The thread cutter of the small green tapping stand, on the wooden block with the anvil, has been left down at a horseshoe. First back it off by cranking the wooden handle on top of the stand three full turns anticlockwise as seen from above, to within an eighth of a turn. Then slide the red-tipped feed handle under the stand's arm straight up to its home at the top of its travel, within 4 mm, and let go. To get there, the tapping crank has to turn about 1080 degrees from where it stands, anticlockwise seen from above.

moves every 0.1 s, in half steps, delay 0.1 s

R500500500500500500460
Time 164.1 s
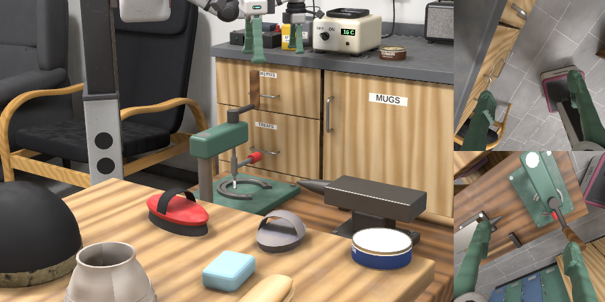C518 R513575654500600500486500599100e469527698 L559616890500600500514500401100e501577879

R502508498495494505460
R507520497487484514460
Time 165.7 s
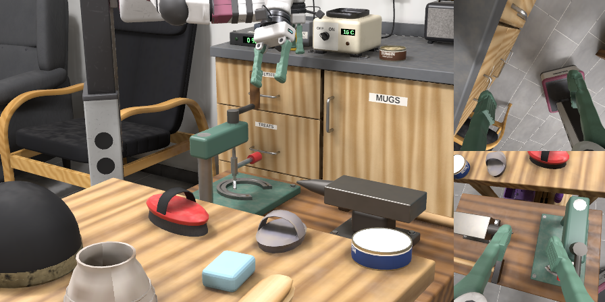C518 R520589653483578440422527557051e470552699 L559616890500600500514500401100e501577879

R504506509481472514500
R504502511481474512500
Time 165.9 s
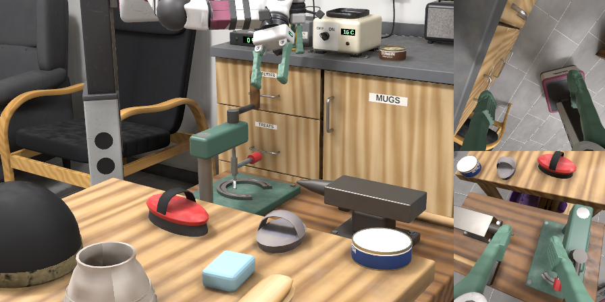C518 R521589654486572432415527546051e468555699 L559616890500600500514500401100e501577879

R501500513479474512500
R497500514477474513500
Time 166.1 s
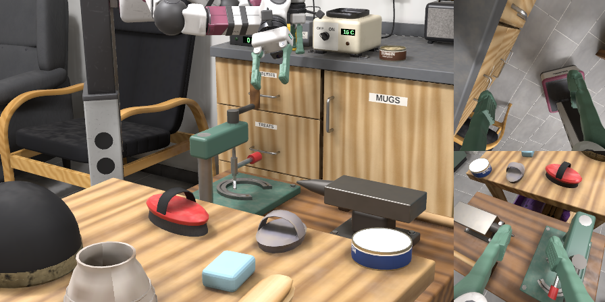C518 R521589655490567426410526535051e466557699 L559616890500600500514500401100e501577879

R491498514479474514500
R488498516481476514500
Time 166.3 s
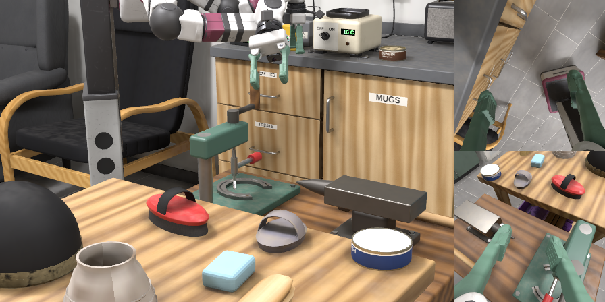C518 R521589657495559420406524523051e463561700 L559616890500600500514500401100e501577879

R488498520480476516500
R487500524480476518500
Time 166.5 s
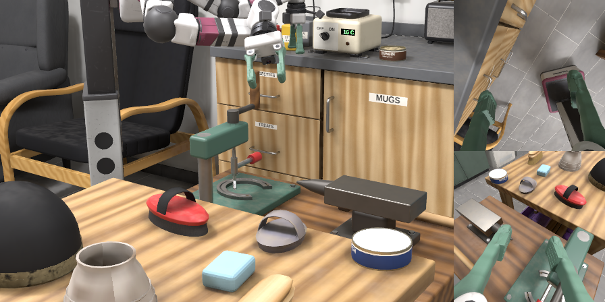C518 R520589659500553415403519513051e460562700 L559616890500600500514500401100e501577879

R487502524478476518500
R488506526478480516500
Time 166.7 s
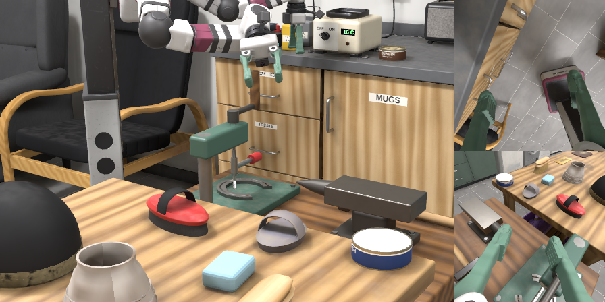C518 R518589662505546411401513502051e456566701 L559616890500600500514500401100e501577879

R489516524479486514500
R492526519477492511460
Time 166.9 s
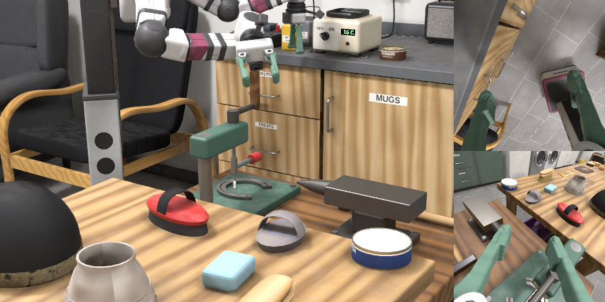C518 R517590665509539408400507494051e453571703 L559616890500600500514500401100e501577879

R495536513478498507460
R498544510481500504460
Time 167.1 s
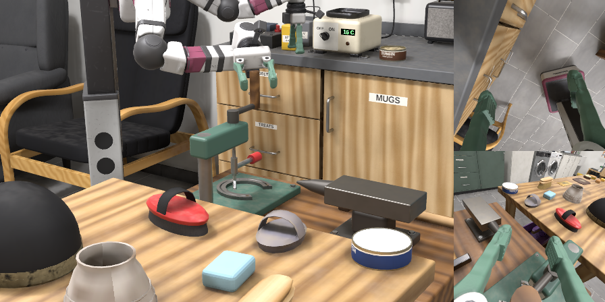C518 R516593666509532406400503491051e452580708 L559616890500600500514500401100e501577879

R499536506487500503500
R500516502494500501460
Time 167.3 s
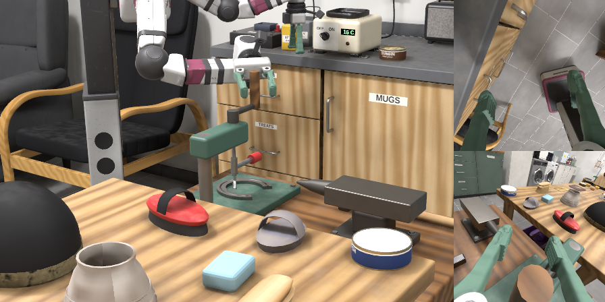C518 R516599667509526404400501491046e451588715 L559616890500600500514500401100e501577879

R500502500498500500460
R500500500500500500466
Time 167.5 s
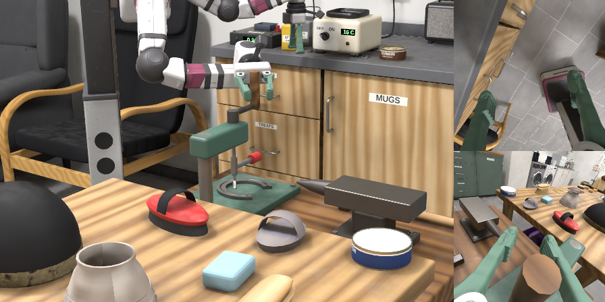C518 R516599667508524403400500491030e451591717 L559616890500600500514500401100e501577879

hold
hold
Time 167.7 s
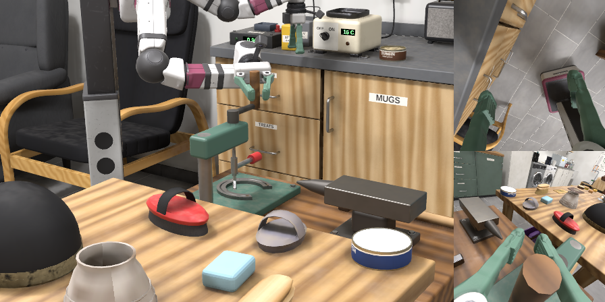C518 R516599667508524403400500491012e452591717 L559616890500600500514500401100e501577879

hold
hold
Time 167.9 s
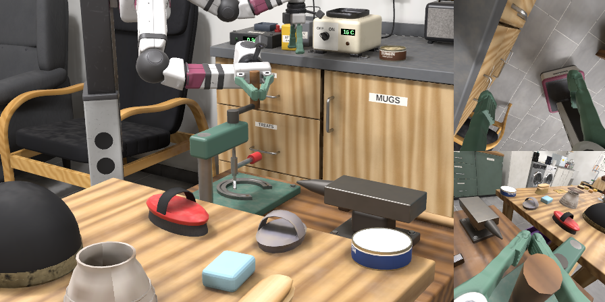C518 R516600667508524403400500491000e452591717 L559616890500600500514500401100e501577879

R482498517
R460498532
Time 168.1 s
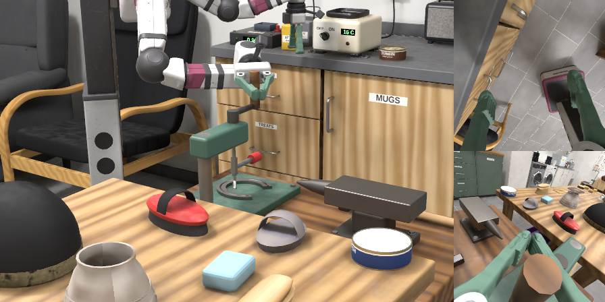C518 R516599668508524403400500491000e452591717 L559616890500600500514500401100e501577879

R431500534
R405500524500500500500
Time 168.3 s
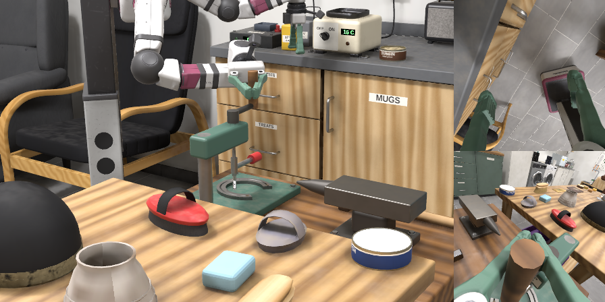C518 R511599672509524403400500491000e448591718 L559616890500600500514500401100e501577879

R387498500
R384498470
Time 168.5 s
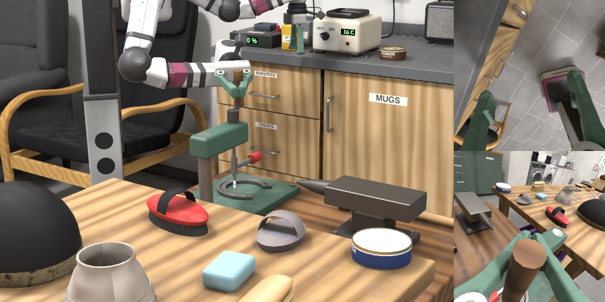C518 R501600674509524403400500491000e439590718 L560617891499600500514500401100e501577880

R394500442 L495494497
R410502423
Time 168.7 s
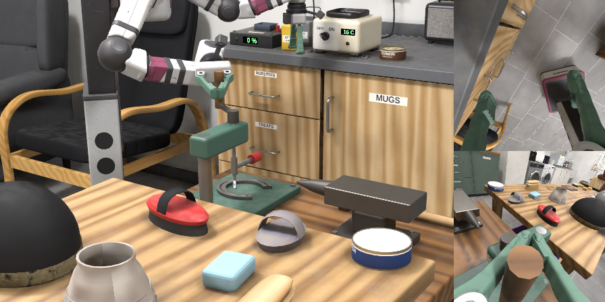C518 R489599670509524403400500491000e428582715 L559616890500600500514500401100e501577879

R436502408
R459500399
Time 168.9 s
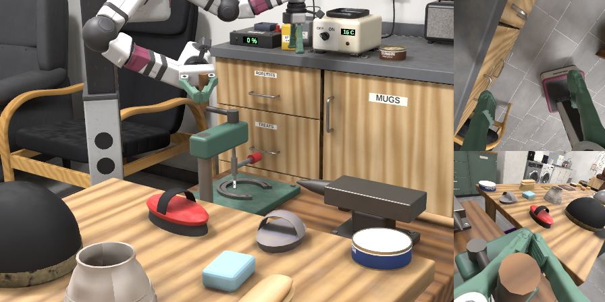C518 R481599661509524403400500491000e421568708 L559616890500600500514500401100e501577879

R483500392 L498500500
R508502389 L497498497
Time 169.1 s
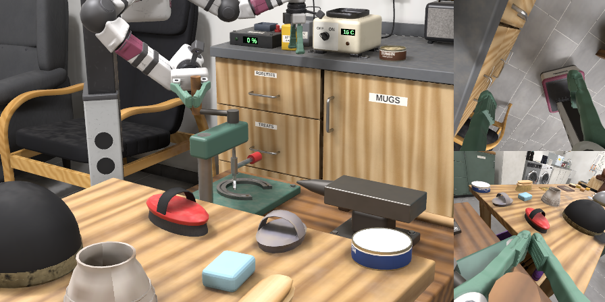C518 R478599651508523403400500491000e421556703 L559616890500600500514500401100e501577879

R542504392 L499498496
R570504402 L503500497
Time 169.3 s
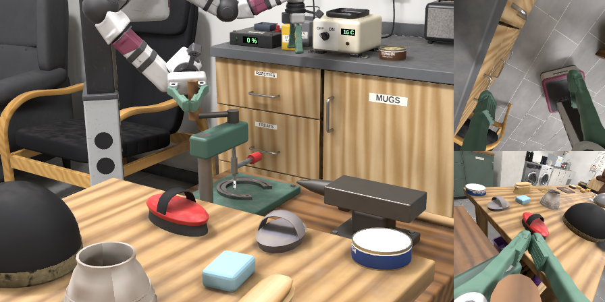C518 R478599640509523403400500491000e425551701 L558616890500600500514500401100e501577879

R592504423
R603502446 L504502501
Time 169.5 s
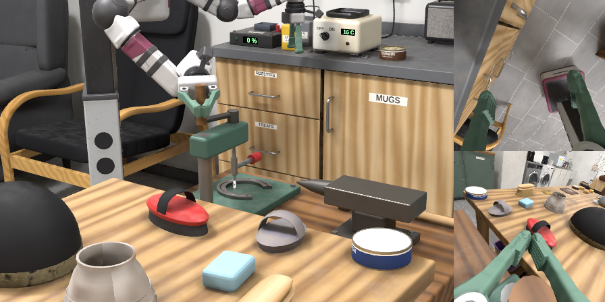C518 R487599630509524403400500491000e430555700 L558616890500600500514500401100e501577879

R608502474
R607502496
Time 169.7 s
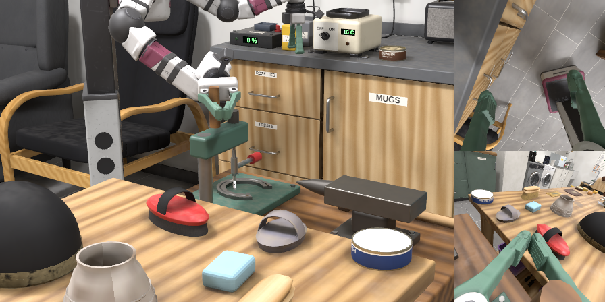C518 R498599625509524403400500491000e439563700 L558616890500600500514500401100e501577880

R609500525
R605498553
